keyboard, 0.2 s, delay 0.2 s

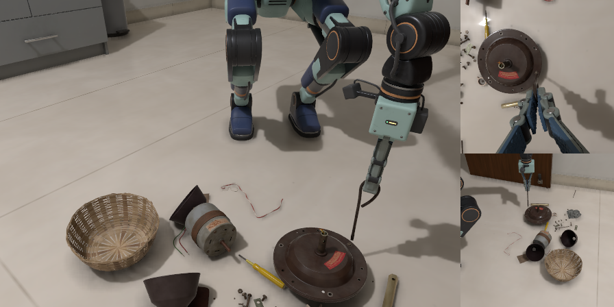R 277 413 562, -3 100 2, 44 0 90, 4. Camera 636, 0 53 85, 100 0 0

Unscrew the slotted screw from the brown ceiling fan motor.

> f3 x4
